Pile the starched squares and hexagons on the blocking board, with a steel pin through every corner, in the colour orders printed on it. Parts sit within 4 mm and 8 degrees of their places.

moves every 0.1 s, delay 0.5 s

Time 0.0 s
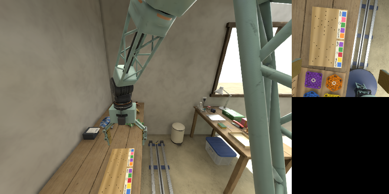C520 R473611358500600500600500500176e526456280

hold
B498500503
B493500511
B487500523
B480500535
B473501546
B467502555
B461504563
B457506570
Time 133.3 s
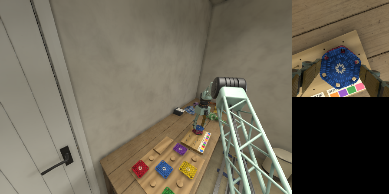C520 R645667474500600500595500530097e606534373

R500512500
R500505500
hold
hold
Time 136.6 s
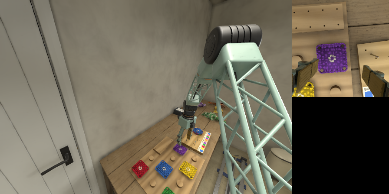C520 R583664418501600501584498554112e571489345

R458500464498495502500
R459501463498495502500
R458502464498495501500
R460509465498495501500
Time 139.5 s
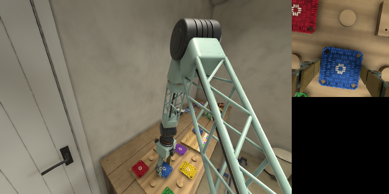C520 R534684375500600500571500570099e539486342

R514464511
R525465521
R535473529499499500500
R540481533
R542489535
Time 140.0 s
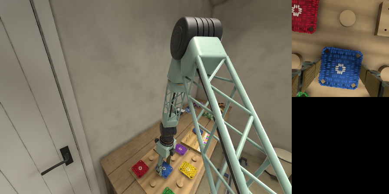C520 R534681374500600500571500570098e539484340

R543493536501500498500
R544497536
R544500536501499498500
R544501536
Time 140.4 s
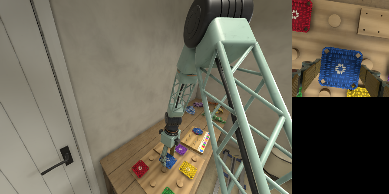C520 R543667383499600500571501571098e548477331

R544501537
R544501536
R543501536502499498500
R543501536
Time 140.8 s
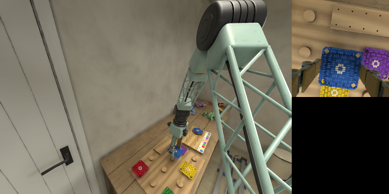C520 R561663397498600499570502571098e559479335

R544501537
R544502537
R543503536502499499500
R541504534
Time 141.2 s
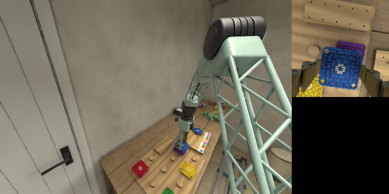C520 R579663412498600498570502572098e569486342

R538506531
R529508524
R520510516
R510508508
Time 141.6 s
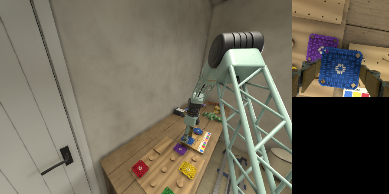C520 R598663428499600498569502573098e580494349

hold
hold
hold
R500507500
